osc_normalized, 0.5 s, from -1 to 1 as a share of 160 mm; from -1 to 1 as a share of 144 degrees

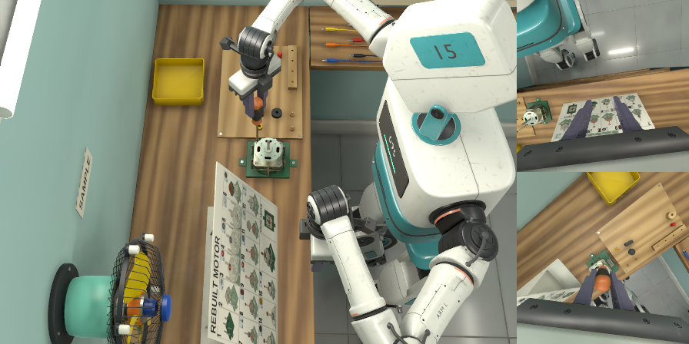R 412 -256 228, 0 0 -100, -82 -58 0, 31. L 339 177 283, 0 0 -100, 16 99 0, 51. Base. Camera 526 628 1578, -6 -46 -89, -99 14 -1

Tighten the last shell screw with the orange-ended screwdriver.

[0.011, 0.026, -0.005, 0.001, 0.000, 0.426, 0.66, 0.000, 0.000, 0.000, 0.000, 0.000, 0.000, 0.21, 0.000, 0.000, 0.000]
